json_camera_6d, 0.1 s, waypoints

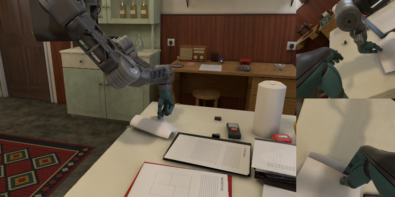R 61 92 1279, -31 90 -29, 57 42 71, 0, tips 15 38 125, 16 53 126, 6 44 65, -10 42 57. L -26 -87 1390, 0 95 32, -98 -6 17, 96, tips 15 23 117, 21 -117 118, 4 -118 119, -12 -118 115. Base. Camera 539, -1 -95 -32
{"right": {"position": [0.061, 0.092, 1.279], "rotation": [-0.762, -0.060, 0.645, 0.567, 0.422, 0.708], "gripper": 0.000, "thumb": [0.015, 0.038, 0.125], "index": [0.016, 0.053, 0.126], "middle": [0.006, 0.044, 0.065], "ring": [-0.010, 0.042, 0.057]}, "left": {"position": [-0.026, -0.087, 1.390], "rotation": [-0.183, 0.319, -0.930, -0.983, -0.058, 0.173], "gripper": 0.096, "thumb": [0.015, 0.023, 0.117], "index": [0.021, -0.117, 0.118], "middle": [0.004, -0.118, 0.119], "ring": [-0.012, -0.118, 0.115]}, "base": [0.000, 0.000, 0.000]}

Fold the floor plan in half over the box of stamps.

{"right": {"position": [0.062, 0.093, 1.283], "rotation": [-0.742, -0.049, 0.669, 0.592, 0.420, 0.687], "gripper": 0.000, "thumb": [0.016, 0.049, 0.122], "index": [0.018, 0.041, 0.122], "middle": [0.006, 0.044, 0.064], "ring": [-0.010, 0.041, 0.058]}, "left": {"position": [-0.026, -0.086, 1.390], "rotation": [-0.183, 0.319, -0.930, -0.983, -0.058, 0.173], "gripper": 0.095, "thumb": [0.016, 0.023, 0.117], "index": [0.021, -0.117, 0.117], "middle": [0.004, -0.118, 0.118], "ring": [-0.012, -0.118, 0.115]}, "base": [0.000, 0.000, 0.000]}
